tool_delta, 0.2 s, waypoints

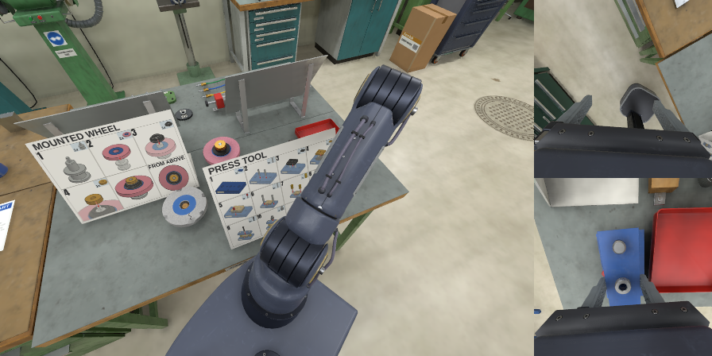R 342 640 585, 0 100 0, -43 0 90, 58. L -603 411 -209, 0 100 0, 23 0 97, 110. Base. Head -52 55. Camera 739, 0 82 58, 100 0 0

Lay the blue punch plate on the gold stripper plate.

R501499500500500501512 L501499500500500500500 B500500500 E503500
